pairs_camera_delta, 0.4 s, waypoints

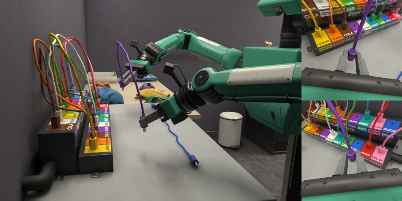R -110 -75 1059, -59 66 -46, -72 -17 67, 19. L -12 56 730, -75 43 49, 45 -20 87, 20. Base. Camera 335, 0 -97 -23

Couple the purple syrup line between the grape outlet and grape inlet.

R: position x=-72 y=+16 z=-79 rotation rx=-2.5 ry=+6.8 rz=+4.9 grip=-19 | L: position x=-58 y=-13 z=+60 rotation rx=+2.2 ry=-9.1 rz=+1.8 grip=-19 | base forward=+0 left=+0 turn_left=+0.0
